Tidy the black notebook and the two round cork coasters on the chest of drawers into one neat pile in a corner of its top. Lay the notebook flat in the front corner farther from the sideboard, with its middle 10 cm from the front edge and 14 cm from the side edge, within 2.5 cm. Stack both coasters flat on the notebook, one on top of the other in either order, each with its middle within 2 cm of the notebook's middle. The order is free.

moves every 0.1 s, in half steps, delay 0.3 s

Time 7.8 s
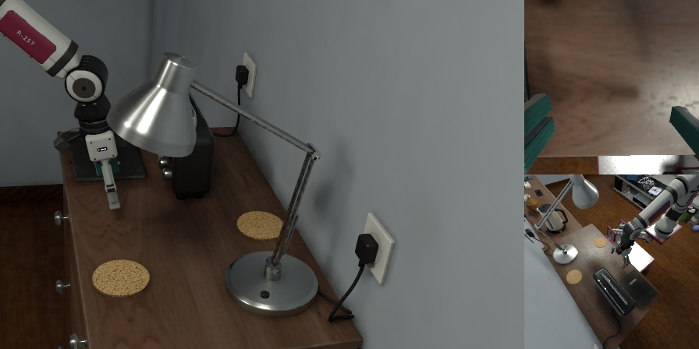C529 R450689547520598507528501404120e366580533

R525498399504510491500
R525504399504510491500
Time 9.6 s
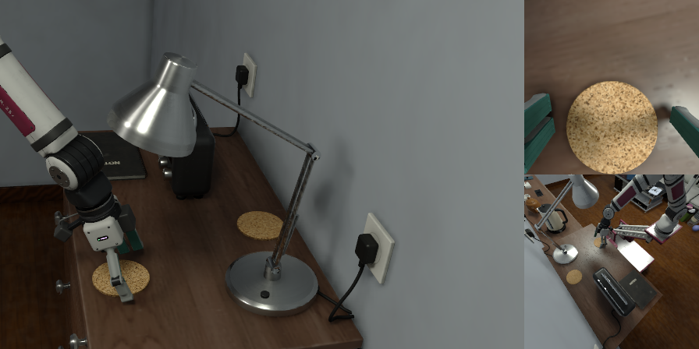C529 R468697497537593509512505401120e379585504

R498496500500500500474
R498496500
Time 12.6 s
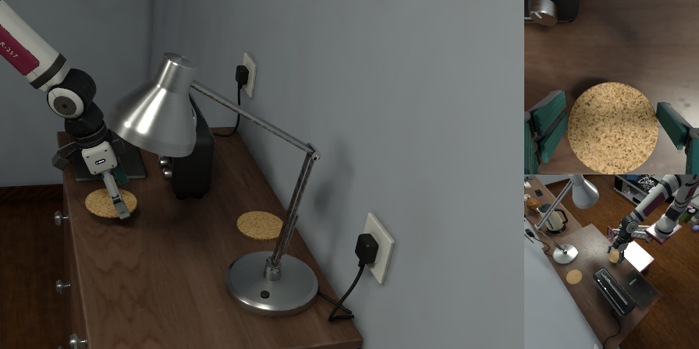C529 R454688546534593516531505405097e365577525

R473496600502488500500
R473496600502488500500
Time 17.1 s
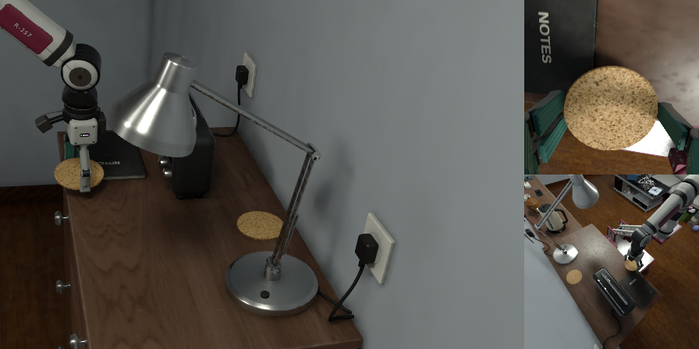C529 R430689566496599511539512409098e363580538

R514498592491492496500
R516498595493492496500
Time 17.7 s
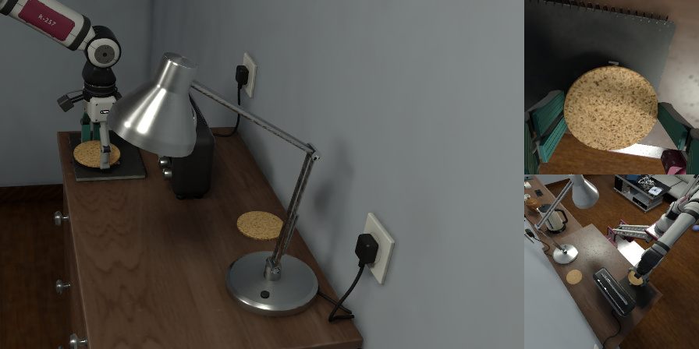C529 R435689591498600503545503411098e365589552

R501520515
R499512504500500498522
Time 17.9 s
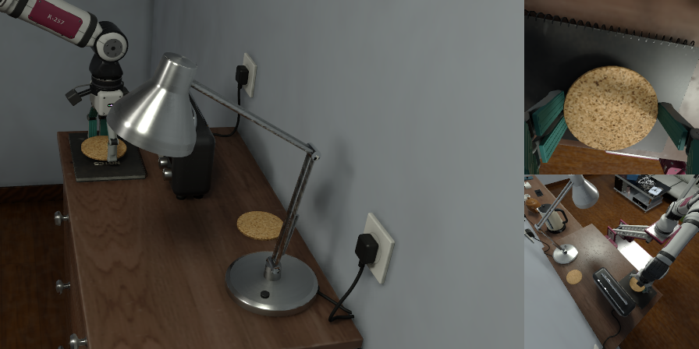C529 R437691600499600500546500411098e366595558

hold
hold
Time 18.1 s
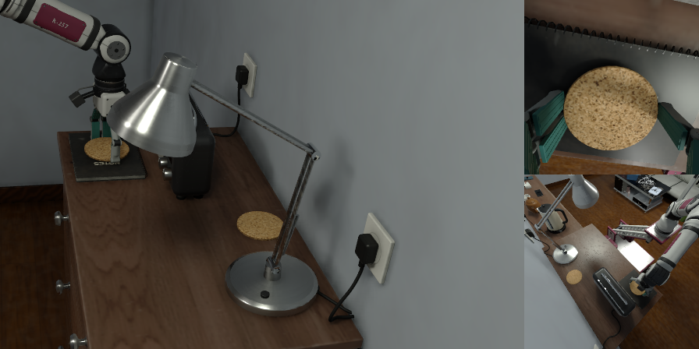C529 R437694603500600500547500412098e368599561

hold
hold
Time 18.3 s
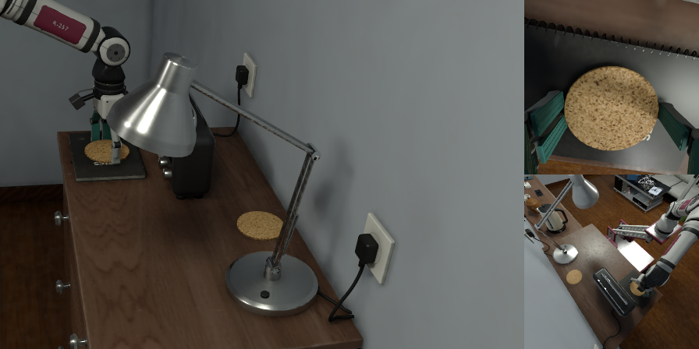C529 R437695604500600499547499412106e368600562

hold
R502480492502502499500
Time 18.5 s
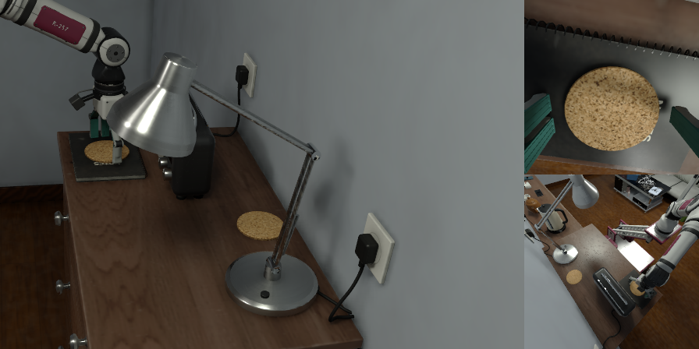C529 R437695604500600499547499412120e368600562

R507464481503502495500
R522462454504504491500
R534472428505506489500
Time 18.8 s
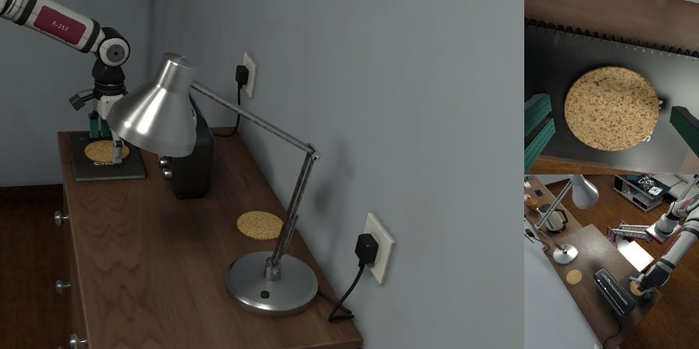C529 R437695604500600500547499412120e368600562

R541482409505508489500
R542492405505508487500
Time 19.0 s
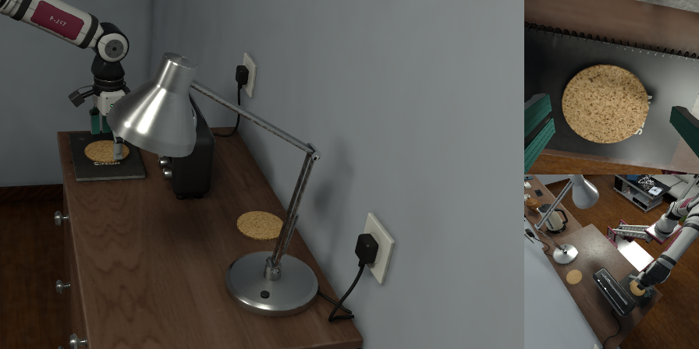C529 R439691601503600501546500411120e367598561

R547496402503508486500
R547496400503506486500
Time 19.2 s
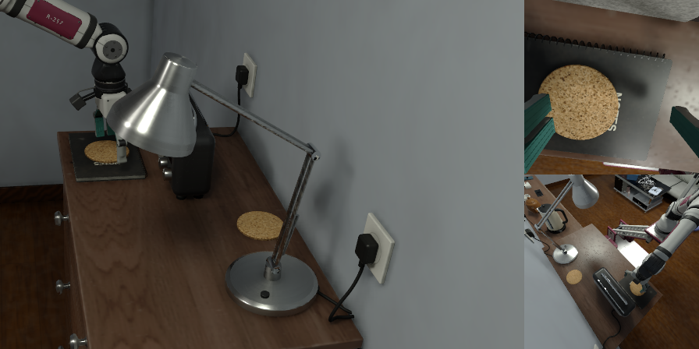C529 R443689592507600503544499410120e366594556

R547494402505506489500
R547494402505506489500
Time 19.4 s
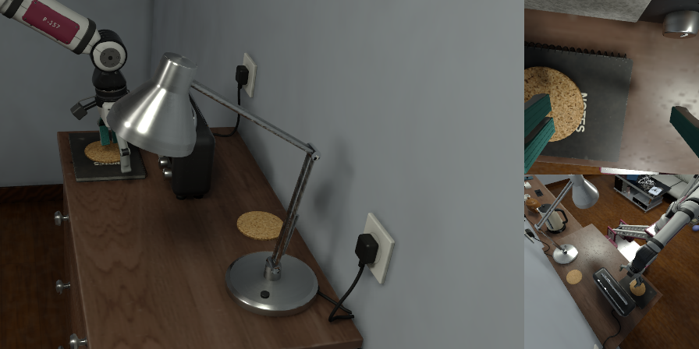C529 R448689582512599504541499409120e367590551

R548496405505506489500
R552496408505506489500
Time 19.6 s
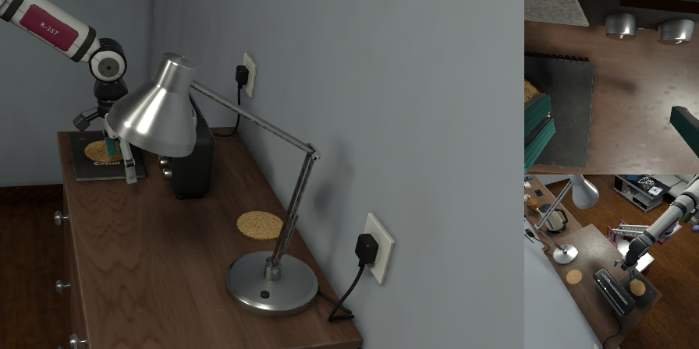C529 R453689571517598505539498408120e368588547

R559496410503508486500
R566496415503508486500
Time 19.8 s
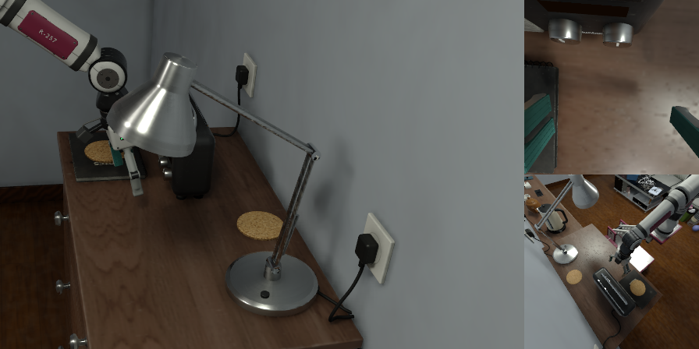C529 R458688561521597507536499407120e370586541

R574496426506510485500
R583496438507512481500
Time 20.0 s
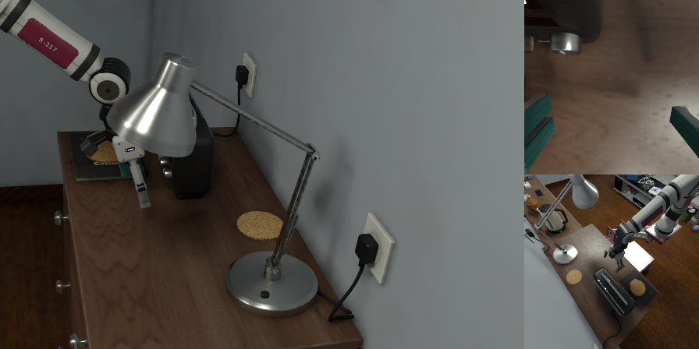C529 R464688550525596508534499406120e372586536

R594496461507516479500
R601496482509520480500
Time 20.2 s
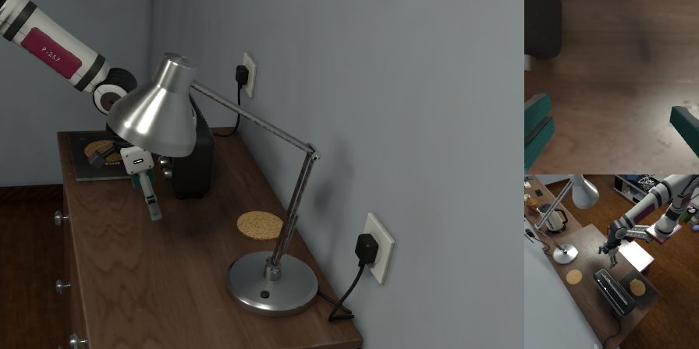C529 R472688541531595508531499405120e376587531

R604500505509518480500
R602504521507518479500
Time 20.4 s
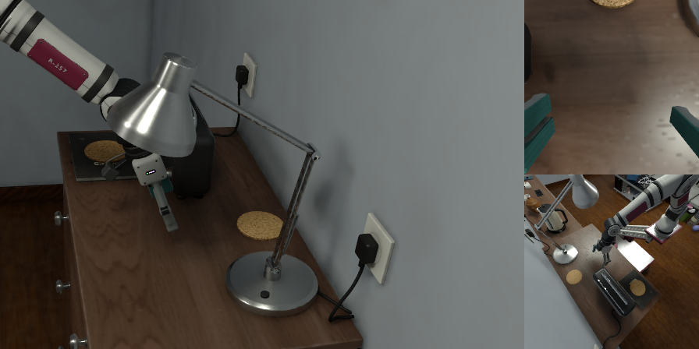C529 R482688535538592509526499403120e380590528

R600510535507520479500
R596512544510520478500
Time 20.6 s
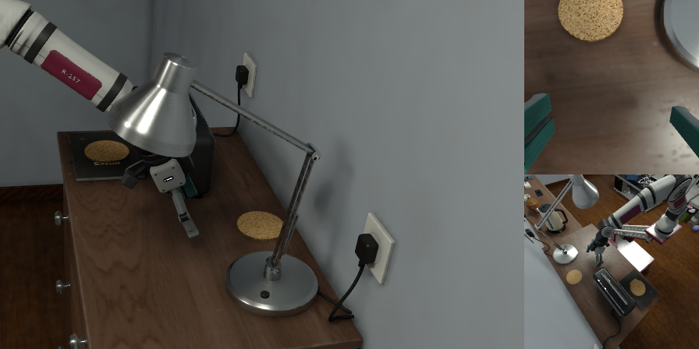C529 R493688534545589509518501402120e385595527

R585514548510518478500
R574514549507516479500
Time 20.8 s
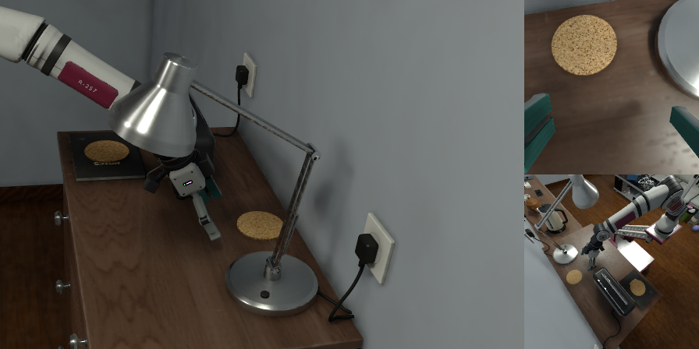C529 R505689537551585508512502401120e390603528

R553510542506512485500
R530504528505508489500
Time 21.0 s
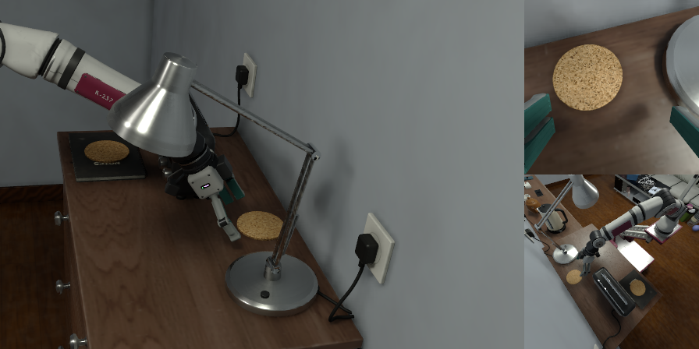C529 R515691541558581507505505400120e395612532

R513500514
R502498507
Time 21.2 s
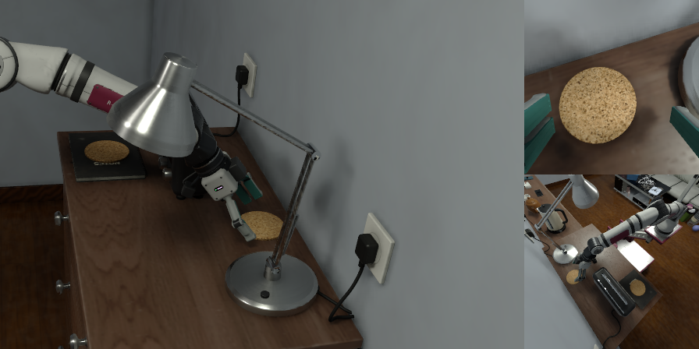C529 R523693546563577505499507400120e398622535

hold
hold
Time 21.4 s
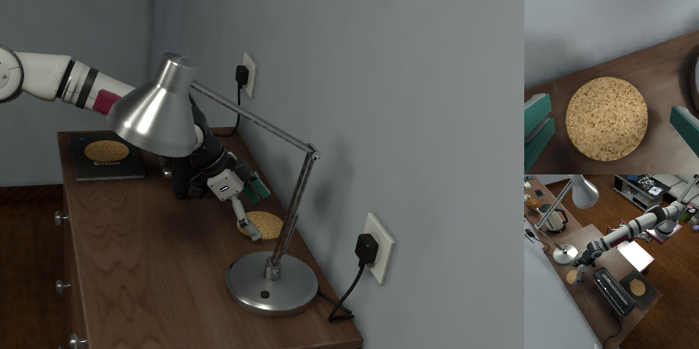C529 R525694548566575504497509400120e400627537

R510504502499500498500
R519510505
R514512503
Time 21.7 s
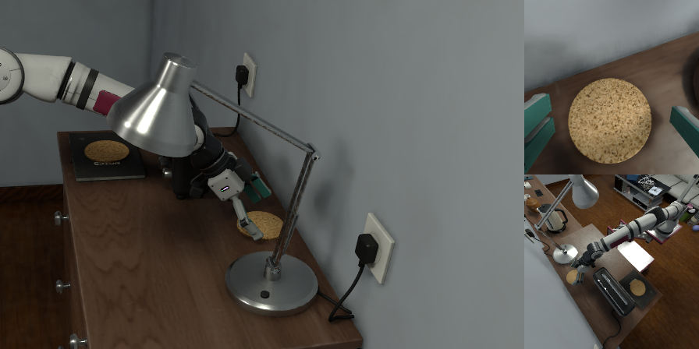C529 R526694549566575504497509400120e400628537

R504504501
R500498500
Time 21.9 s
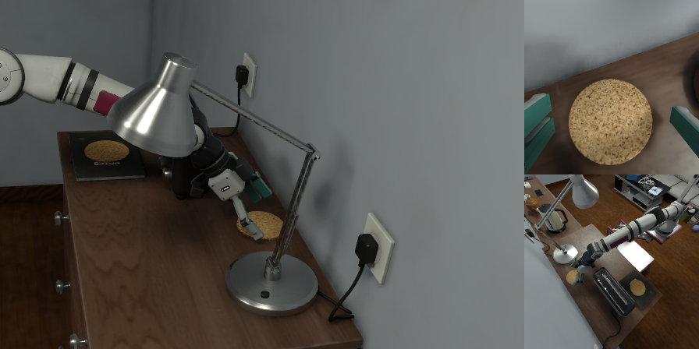C529 R527694549567574504497508400120e400630537

hold
hold
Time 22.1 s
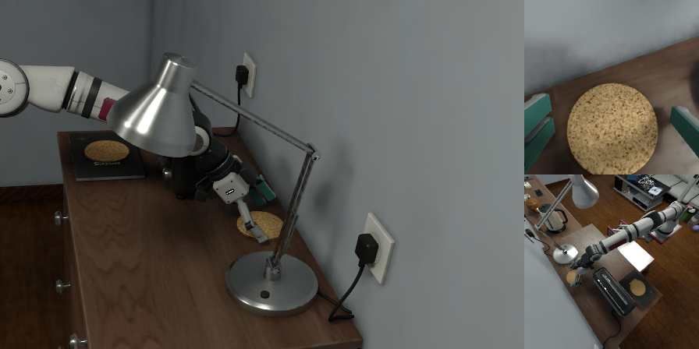C529 R529696550567574504497508400120e402634537

R499496498500500500474
hold
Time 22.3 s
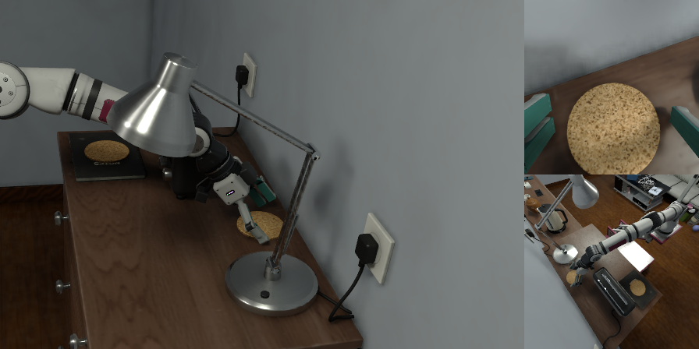C529 R529696550567574504497508400120e402635537

hold
hold
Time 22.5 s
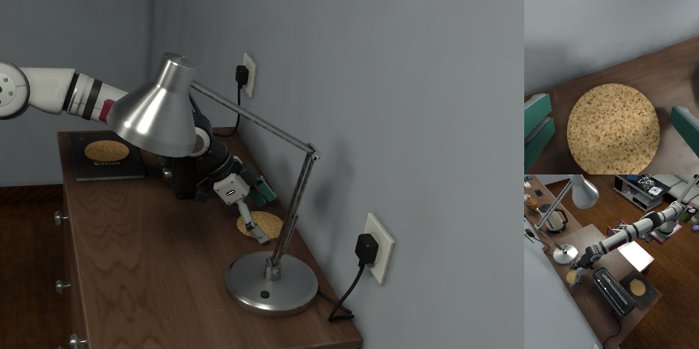C529 R529696550567574504497508400120e402635537

R498496500500500500494
R494486499
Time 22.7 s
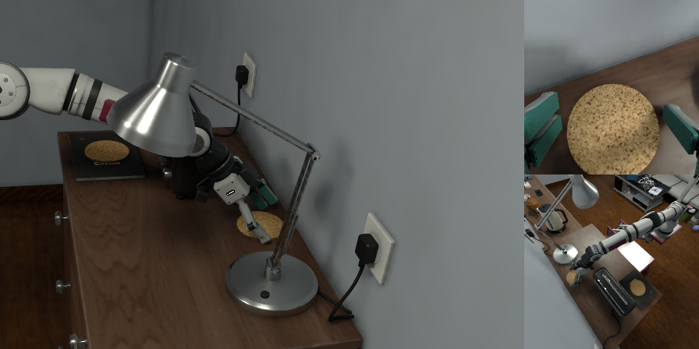C529 R529696550567574504497508400098e402635536

R492474498
R490462500
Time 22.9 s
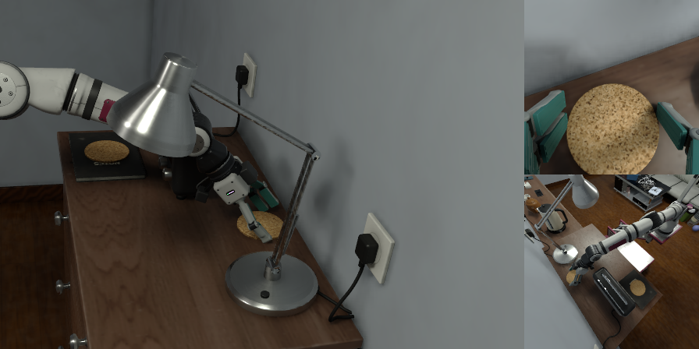C529 R529696550567574504497508400097e402635536

R488466497
R492474498
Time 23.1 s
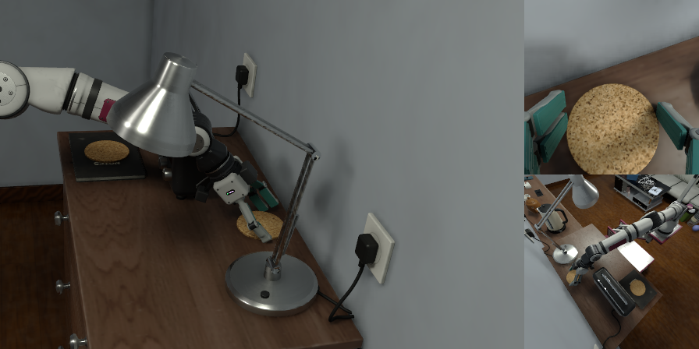C529 R528696550567574504497508400097e402634537

hold
hold
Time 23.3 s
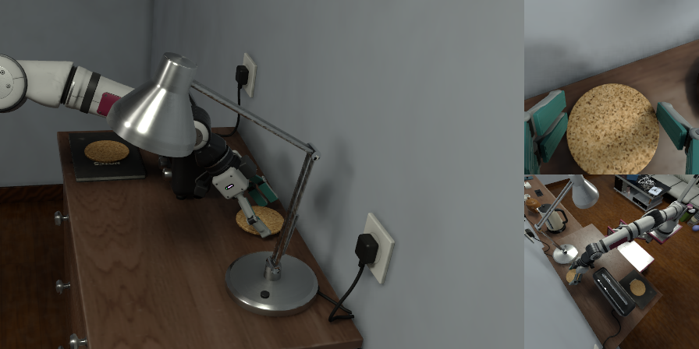C529 R528692550567574504497508400097e401631537

hold
R484492488500498500500
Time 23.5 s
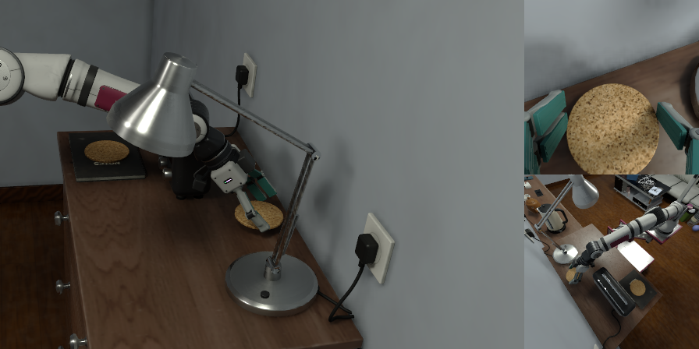C529 R527690549567574504497508400097e400628537

R469488474500494500500
R448482460500490500500
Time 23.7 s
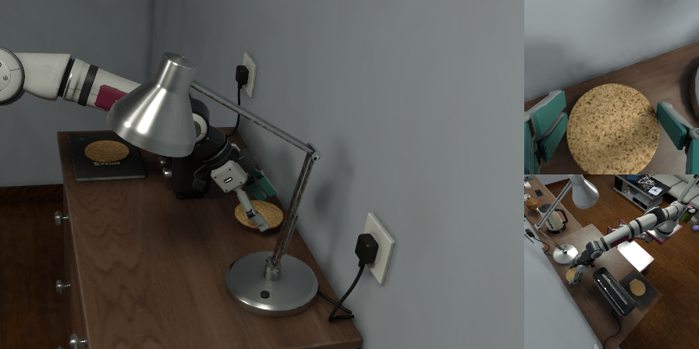C529 R527689550567574504497508400097e400628537

R427484453500488500500
R412484456500488500500
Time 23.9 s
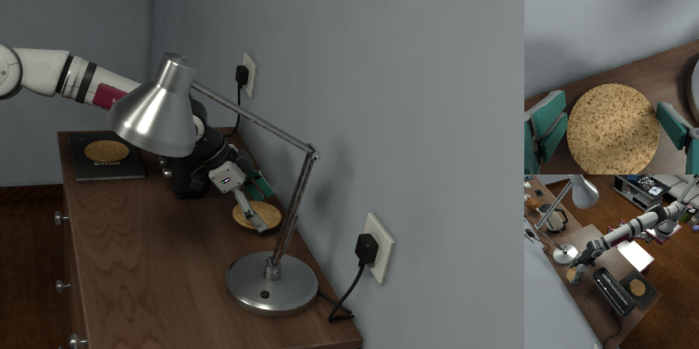C529 R525689548567574504498508400097e399626537

R404490462501490502500
R400494469501492502500
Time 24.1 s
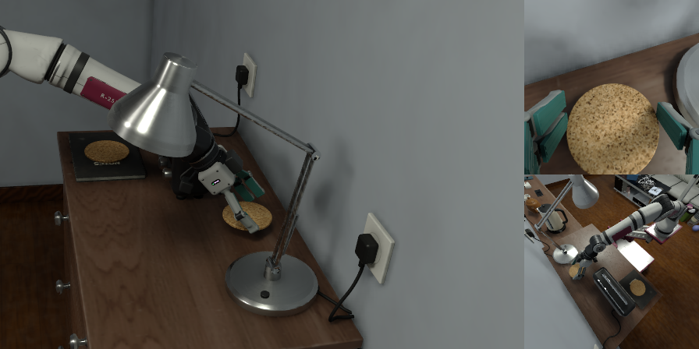C529 R519688544567574507502508400097e396616535

R397494475500494502500
R397496485500492502500
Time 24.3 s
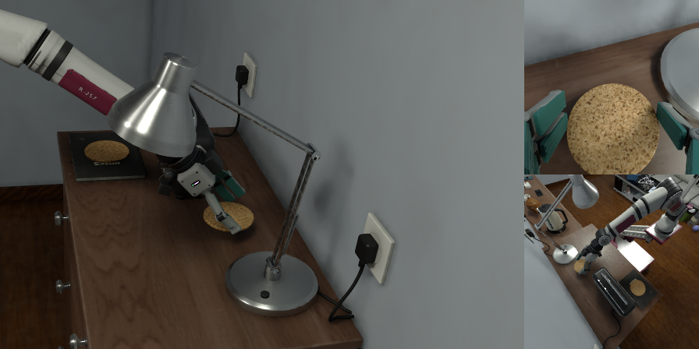C529 R509686539567573510507508401097e391604529

R396500497500490502500
R401500517501492502500
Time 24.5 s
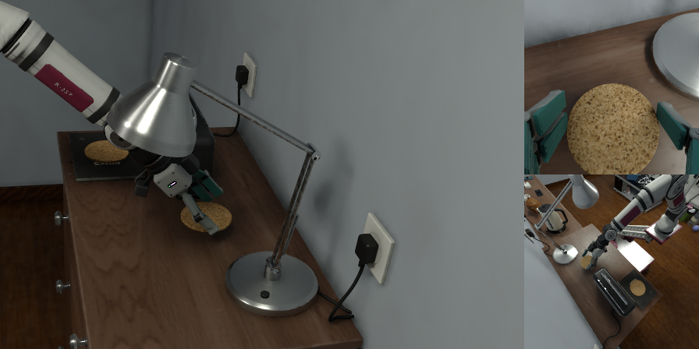C529 R498686536567573512510508401097e386594522

R408500539501494502500
R416498555500494502500
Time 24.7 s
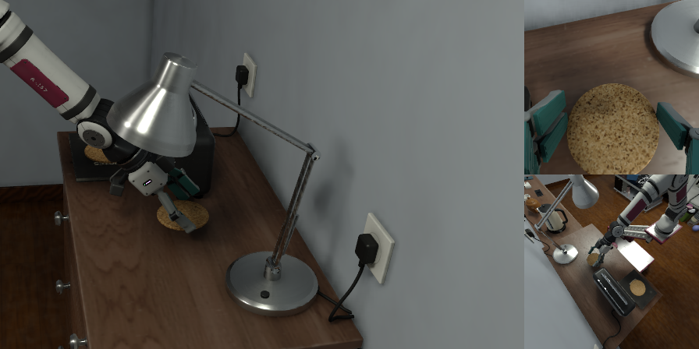C529 R486685536567573514513507401097e380587516

R427498569
R435498581500498502500
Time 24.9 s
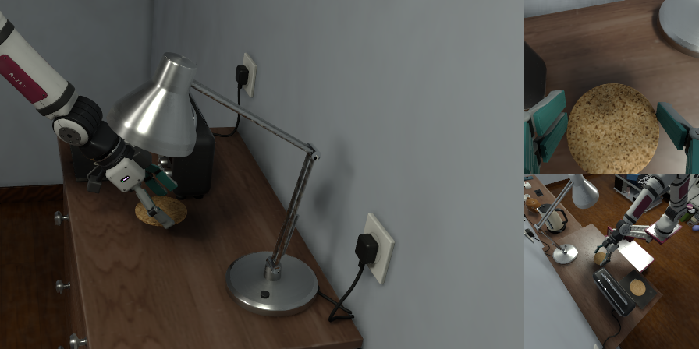C529 R476686539566573517516508402097e375582512

R441500586
R449498588500498500500
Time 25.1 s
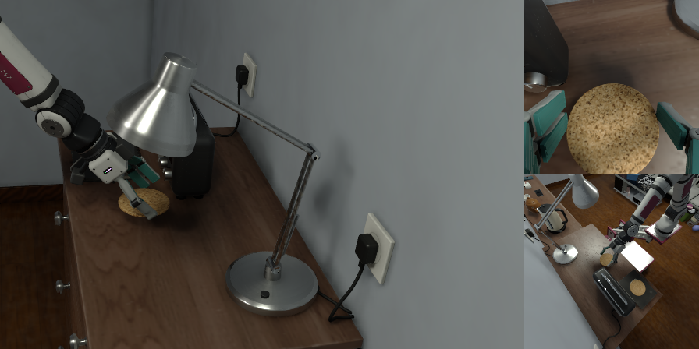C529 R467686546565574518518507402097e370578514

R453498591
R457498590500498500500
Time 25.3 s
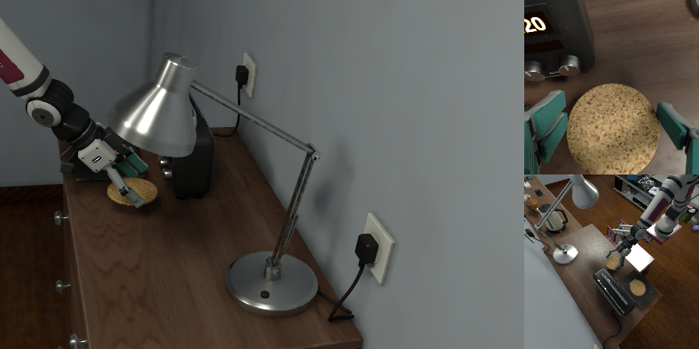C529 R461686555565574518519507402097e366576521

R458498593
R458496595500498500500
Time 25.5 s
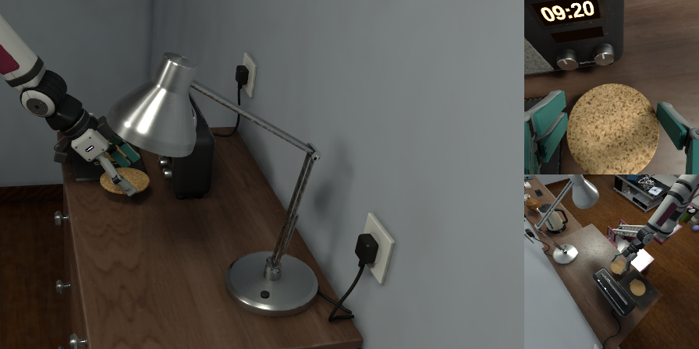C529 R455686565565574519520508402097e362576529

R456496596500496500500
R457500590
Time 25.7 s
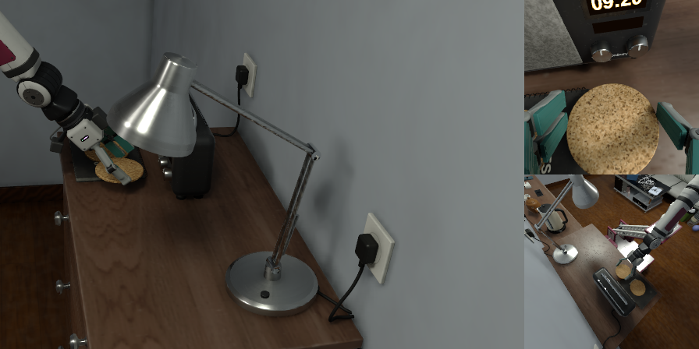C529 R451686575564574519520508402097e357576538

R460504587
R469516567500498500500
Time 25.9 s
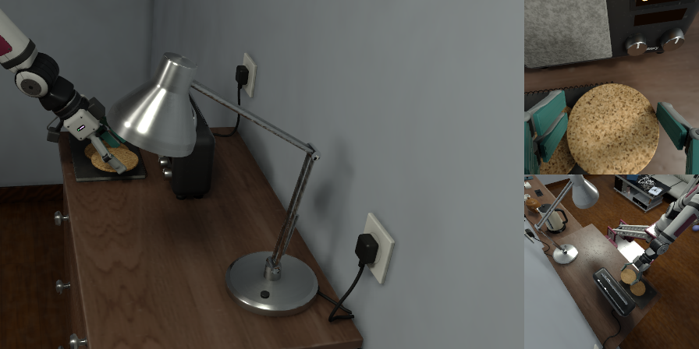C529 R446686586564574520521508403097e351578548

R480524540
R491520518
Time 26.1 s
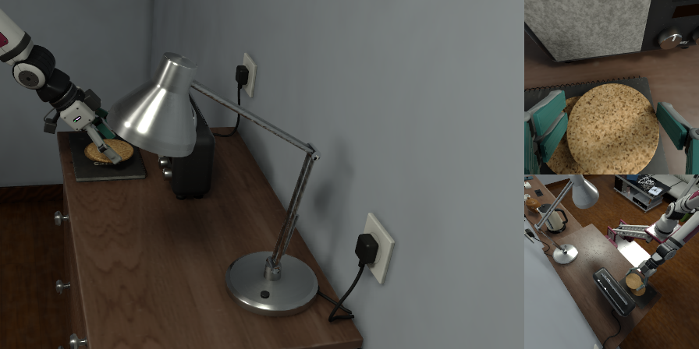C529 R442687596564574520522508403097e345580557

R497514505500500500523
hold
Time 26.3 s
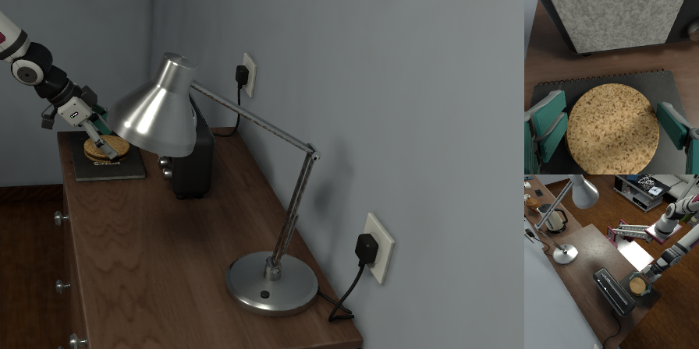C529 R439689602564574520522507403097e339584565

hold
R499496498
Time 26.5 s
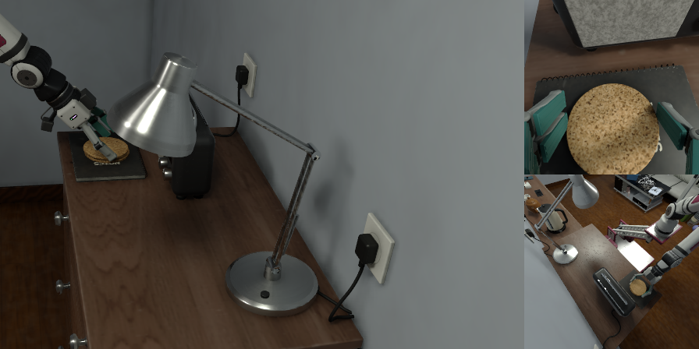C529 R439691604564574520522508403097e340586567

hold
hold
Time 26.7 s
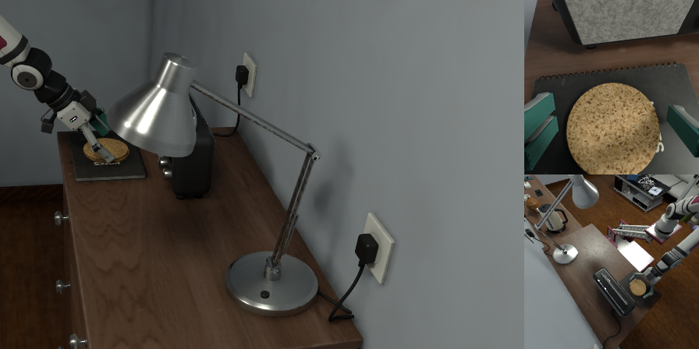C529 R439692604564574520522507403120e340587567

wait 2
R495478495
R488458489
R470442478
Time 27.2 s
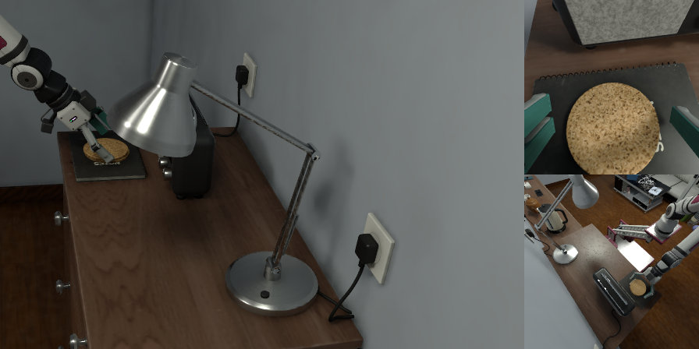C529 R439692604564574520522507403120e340586567

R457434465
R451434457
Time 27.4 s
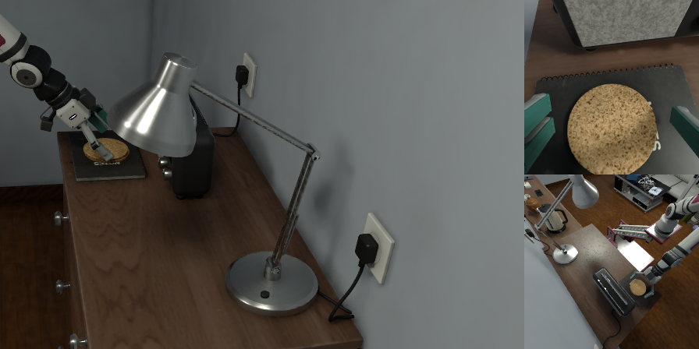C529 R438689603564574520522508403120e339586567

R451440457500500500500e430464466
R459452465e442476475
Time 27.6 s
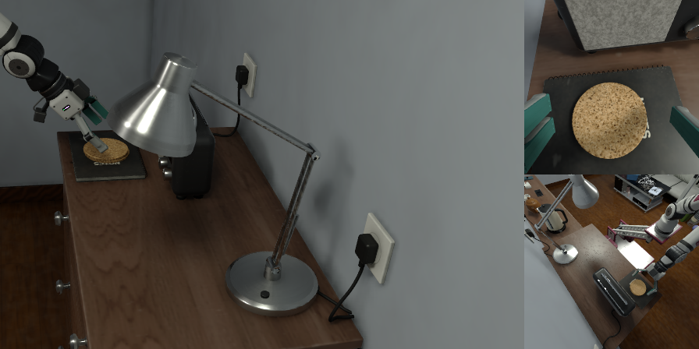C529 R434683601564574521523508403120e334582565

R473468477e458486486
R489484487e478496497
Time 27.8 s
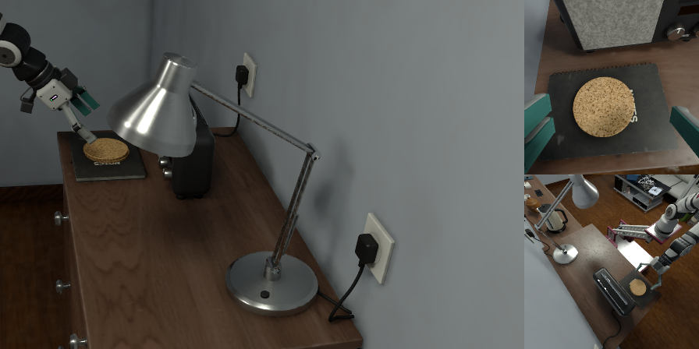C529 R429676596564574521523508403120e327578561

R497494495e491502504
Re497502503
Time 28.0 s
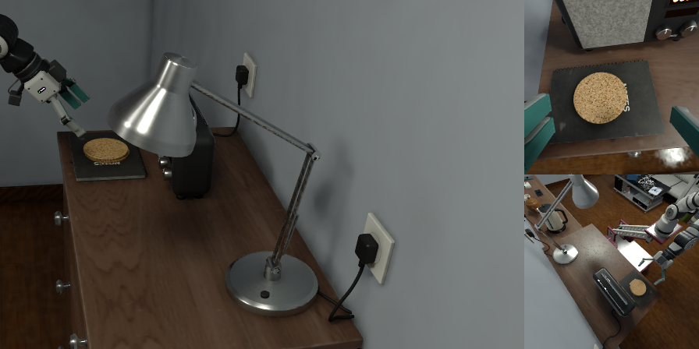C529 R425672593564574521523508403120e320574557

hold
hold
